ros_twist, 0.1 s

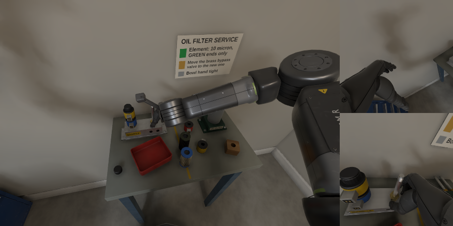R 537 -48 865, 17 39 -90, 92 -40 0, 20, tips 15 22 124, 15 71 125, 6 43 74, -10 40 66, -21 39 60. L 467 369 1188, 0 0 -100, -100 0 0, 96, tips 15 12 123, 21 -106 124, 4 -106 125, -13 -107 122, -28 -104 102. Base. Head -12 38. Camera 135 -17 1306, 69 -17 -70, -21 -98 3

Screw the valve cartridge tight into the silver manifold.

right_twist: {linear: {x: -0.005, y: 0.004, z: 0.011}, angular: {x: 0.00, y: 0.00, z: 0.00}}
right_gripper: {position: 0.020}
right_thumb: {thumb_x: -0.003, thumb_y: 0.012, thumb_z: 0.000}
right_index: {index_x: 0.002, index_y: -0.012, index_z: 0.000}
right_middle: {middle_x: 0.000, middle_y: 0.000, middle_z: 0.000}
right_ring: {ring_x: 0.000, ring_y: 0.000, ring_z: 0.000}
right_little: {little_x: 0.000, little_y: 0.000, little_z: 0.000}
left_twist: {linear: {x: 0.000, y: 0.000, z: 0.000}, angular: {x: 0.00, y: 0.00, z: 0.00}}
left_gripper: {position: 0.096}
left_thumb: {thumb_x: 0.000, thumb_y: 0.000, thumb_z: 0.000}
left_index: {index_x: 0.000, index_y: 0.000, index_z: 0.000}
left_middle: {middle_x: 0.000, middle_y: 0.000, middle_z: 0.000}
left_ring: {ring_x: 0.000, ring_y: 0.000, ring_z: 0.000}
left_little: {little_x: 0.000, little_y: 0.000, little_z: 0.000}
cmd_vel: {linear: {x: 0.000, y: 0.000}, angular: {z: 0.00}}
head: {pan: 0.00, tilt: 0.00}
